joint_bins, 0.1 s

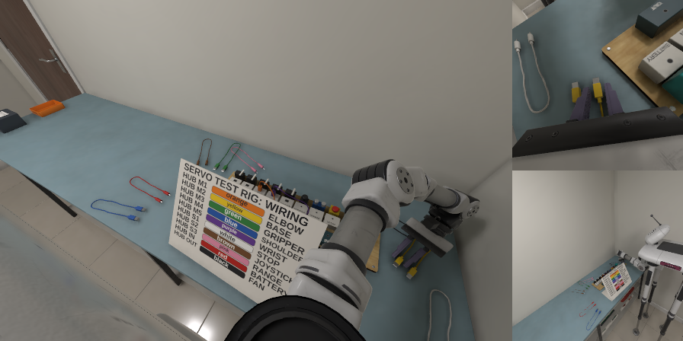R joints 8 94 127 58 44 102 153, 656 -258 16, -62 33 -71, 47 88 0, 26. Torso joints 669. Base. Camera 243 36 643, 63 31 -71, 44 -90 0

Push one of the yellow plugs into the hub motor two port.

128 128 128 128 128 128 128 0 128 128 128 128
